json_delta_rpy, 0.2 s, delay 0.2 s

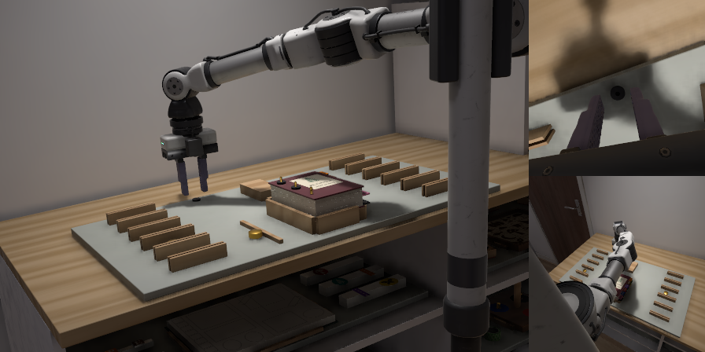R 760 459 44, 0 0 -100, 23 -97 0, 32. Base. Camera -612 524 418, 95 -15 -26, -18 -98 -8

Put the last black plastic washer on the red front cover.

{"arm": {"position": {"x": -0.1, "y": -0.3, "z": -1.6}}}
